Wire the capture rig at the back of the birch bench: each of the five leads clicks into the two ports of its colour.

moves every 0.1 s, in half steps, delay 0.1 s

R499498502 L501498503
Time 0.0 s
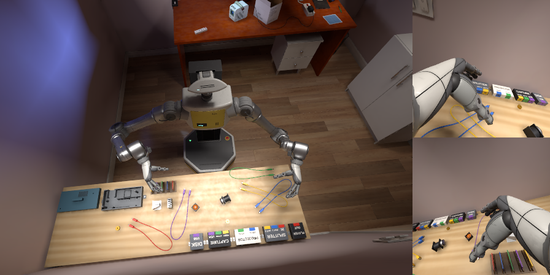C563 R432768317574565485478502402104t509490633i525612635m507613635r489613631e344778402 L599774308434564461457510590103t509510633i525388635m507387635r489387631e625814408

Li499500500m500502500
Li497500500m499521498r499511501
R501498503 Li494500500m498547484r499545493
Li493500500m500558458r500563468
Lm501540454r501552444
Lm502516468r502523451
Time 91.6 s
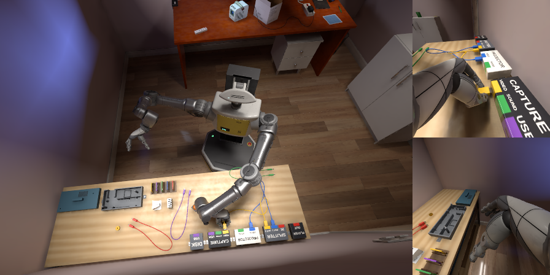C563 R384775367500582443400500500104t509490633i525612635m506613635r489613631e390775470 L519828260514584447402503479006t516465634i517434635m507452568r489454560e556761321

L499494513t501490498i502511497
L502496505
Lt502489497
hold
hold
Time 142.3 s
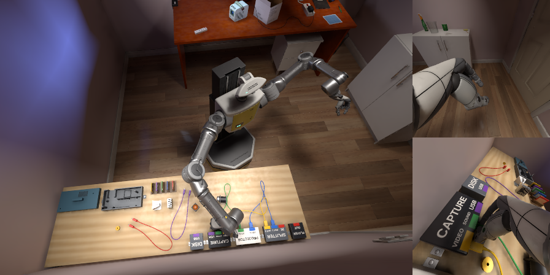C563 R510831255510598483400510499000t518542622i519562623m507549568r489547560e475747320 L720775431516582445404500471016t515472634i516426636m507453580r489457571e675756534

R500500504t501510496i502490496
R499500506t501508497i502492497
Rt500507497i501493497m500500501
R500500504t501506498
Ri501494498
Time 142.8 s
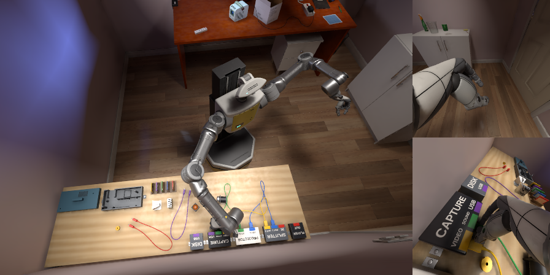C563 R510830255510598483400510499000t518541622i519563624m507548567r489547560e474746321 L720775430517582445404500471016t515472634i516426636m507453580r489457571e674756534

Rt500505498r500500501
Ri501495498m500500501r500499501
Rr500499502
Rm500500502
R499498502
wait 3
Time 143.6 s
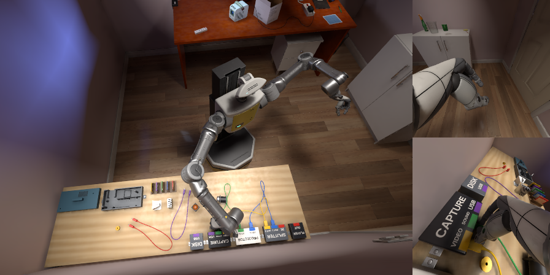C563 R510830255510598483400510499000t518541622i519563624m507549570r489546562e474746321 L720775430517582445404500471016t515472634i516426636m507453580r489457571e674756534

R499498502
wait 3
Rt501504499m500499501r500499501
Rt500502499i500498499
R498500504t500500499i500500501m500501500r500501500
Rt500499500i500501500m500501499r500501499
R498502504
Rt500499500i500501499
R499500502t500498500i500502500
Rt499493500i499506500m500500501r500499501
Rt498490500i499507500m500499505r500498505
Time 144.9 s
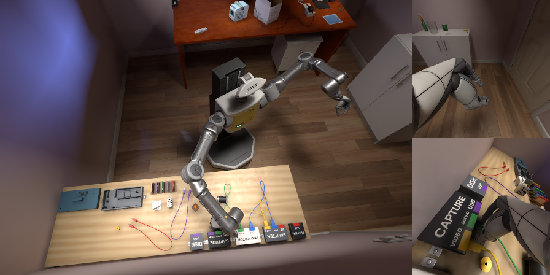C563 R510830256510598483400510499001t518539622i519565624m507549570r489546562e474746321 L720775431517582445404500471016t515472634i516426636m507453580r489457571e674756534

Rt498490500i499504500m500498508r500498507
Rt499491501m500499507r500499506
Ri500499500m500500505r500499504
Rt499495501r500500503
R502496501r500500502
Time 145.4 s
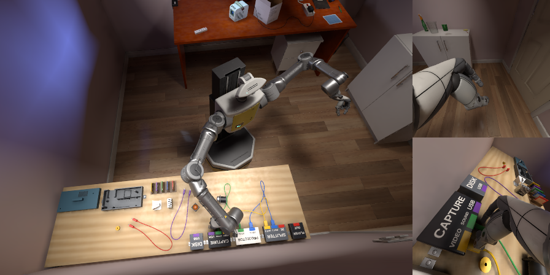C563 R509830256510598483400510499012t516531621i518571624m507547578r489544569e474746321 L720775430517582445404500471016t515472634i516426636m507453580r489457571e675756534

R502486501
R500472504m499500501
R498458508t500502501
R497442519t501504500
R497430530t501504500
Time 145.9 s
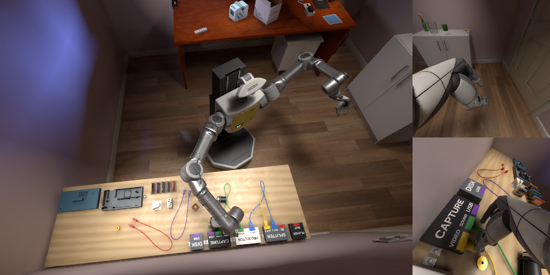C563 R510826256510598483400510499016t516527622i518570624m507547580r489544571e473744322 L720775430517582445404500471016t515472634i516426636m507453580r489457571e674756534

R496434532
R497448526
R499470515t500501500
R499488506
hold
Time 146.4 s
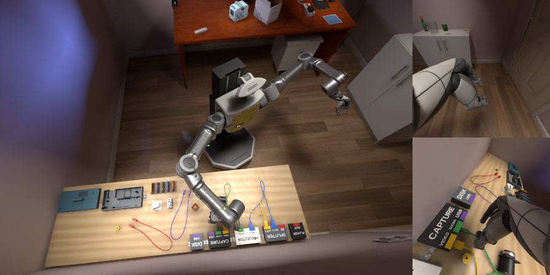C563 R509811263510598483400510498012t516531622i518570624m506547580r489544571e467738326 L720775431517582445404500471016t515472634i516426636m507453580r489457571e674756534

hold
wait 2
Rt499496504i499506505
Rt497485510i498520511
Rt494469512i498529511
Rt494465506i500530505
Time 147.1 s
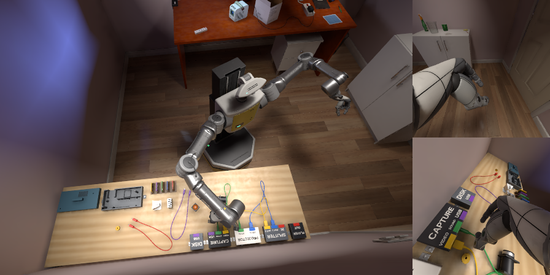C563 R509811263510598483400510499021t515526628i517579630m506547580r489544571e467738326 L720775430517582445404500471016t515472634i516426636m507453580r489457571e674756534

Ri501519500
Rt498487497i500511498
hold
hold
R497490505500494500500t501504501i500496501
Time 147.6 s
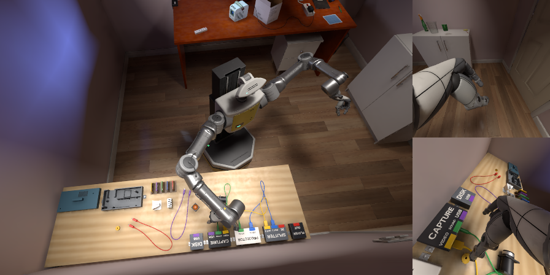C563 R509811263510598483400510499072t509491633i516611635m506547580r489544571e467738326 L720775430517582445404500471016t515472634i516426636m507453580r489457571e674756534

R497478510499486502500t501508501i500492501
R498470517499476502500t502511501i500490501
R496468523499468502500t502511500i500490500
R498470529499462502500t502510500i500490500
R498474533499460502500t501510500i500490500
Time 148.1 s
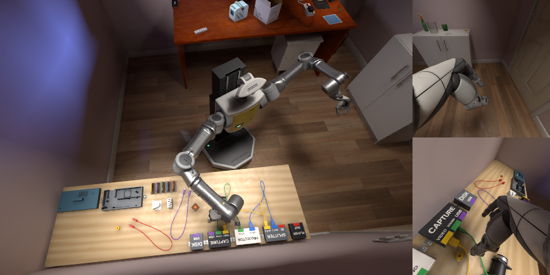C563 R509805266511598484402508482056t511502634i516600636m506547580r489544571e462735330 L720775430517582445404500471016t515472634i516426636m507453580r489457571e674756534

R496480537499458502500t500505500i500496500m500500499
R496486537499458502500t500499500i500501500m501500500
R496490537497458501500t500501500i500499500
R496496537497456501500t500504500i500495500
R496500537497456501500t501512500i501488500m500500497r500500497
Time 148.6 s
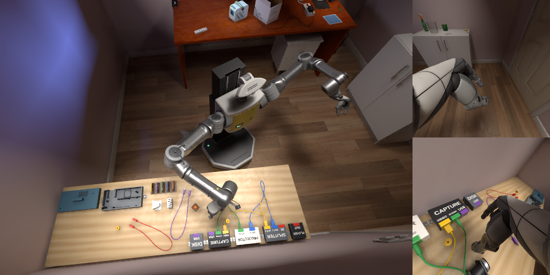C563 R508801275514598487414506449046t512508634i516593636m507547580r489544571e449735339 L720775431517582445404500471016t515472634i516426636m507453580r489457571e674756534

R496500537497458501500t500499500i500500499m499500500r500499500
R496502537497458501500t500498500i500503500r500500501
R497504535498458499500m500500502
R497506535498458499500t500499500i500502500
R496510537498458499500
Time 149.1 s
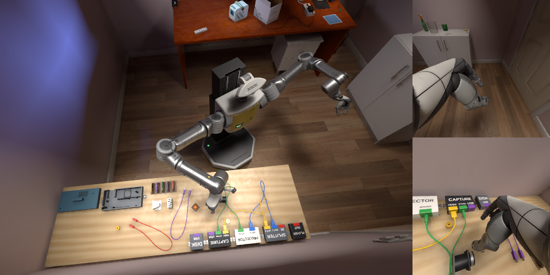C563 R508801285518598491444503417041t512512634i516590636m506547580r489543571e436738350 L720775430516582445404500471016t515472634i516426636m507453580r489457571e675756534

R495514538498456499500
R496516537498458499500
R496518532498464499500
R498520529498468499500
R497520521498476499500e482516524
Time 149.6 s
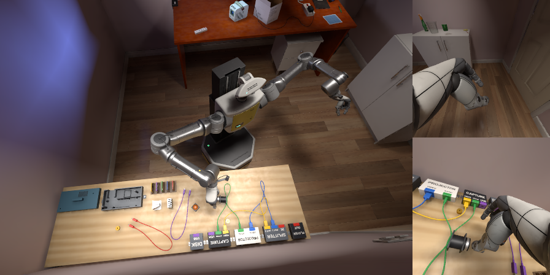C563 R507805295520598497479501402042t512511634i516591635m507547580r489544571e426742362 L720775431517582445404500471016t515472634i516426636m507453580r489457571e675756534

R497518514499484497500
R500510509499490497500
R499506506500494500500
hold
R499500502
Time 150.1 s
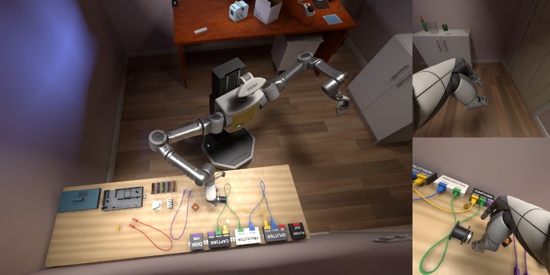C563 R507810298521598499494500400042t512511634i516591635m507547580r489544571e423745367 L720775430517582445404500471016t515472634i516426636m507453580r489457571e675756534

hold
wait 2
R502500501
R504502500
R508504502
R508504502500498500500
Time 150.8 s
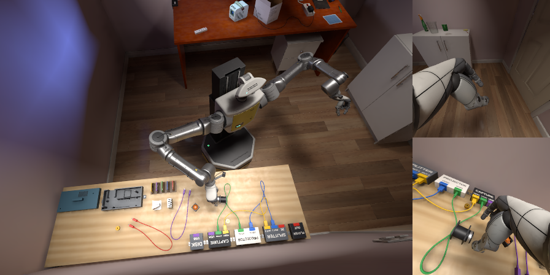C563 R508810298520598499494500400042t512511634i516591635m507547580r489544571e424745366 L720775430517582445404500471016t515472634i516426636m507453580r489457571e675756534

R509504500
R509506500
R508506502
R508504502
R509504500
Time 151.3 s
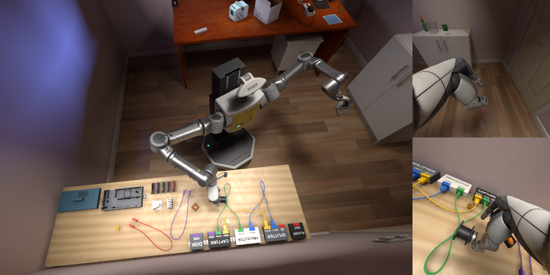C563 R511812298520598499495500400042t512511634i516591635m507547580r489544571e425744363 L720775430517582445404500471016t515472634i516426636m507453580r489457571e675756534

R509504500
R508504502
R508504502
R509506500500498500500
R509506500
